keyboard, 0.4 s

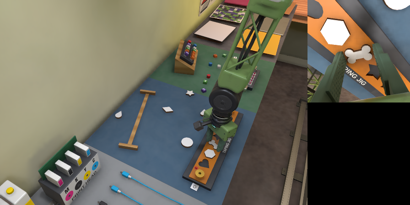R 216 732 585, 0 100 0, -54 0 84, 45. Base. Camera 753, 0 67 74, 100 1 0

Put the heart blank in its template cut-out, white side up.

> a1 r16 w11 q2
